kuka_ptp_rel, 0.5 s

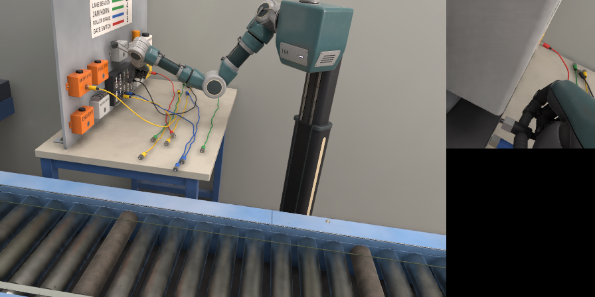R joints 28 16 29 83 -44 -100 88, 453 -570 968, 17 -23 -96, -65 -76 7, 1, tips 17 37 105, 18 59 108, 6 46 63, -10 43 56, -22 42 51. Torso joints 804. Base. Camera 1139 989 1486, -56 -71 -43, -81 58 9

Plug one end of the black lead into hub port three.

PTP_REL {A1 -1.65, A2 -2.02, A3 4.46, A4 5.04, A5 4.88, A6 4.00, A7 1.91}
GRIP(0.0)
SET_thumb({thumb_x 0.1, thumb_y -0.5, thumb_z 1.7})
SET_index({index_x -0.1, index_y -0.2, index_z -0.9})
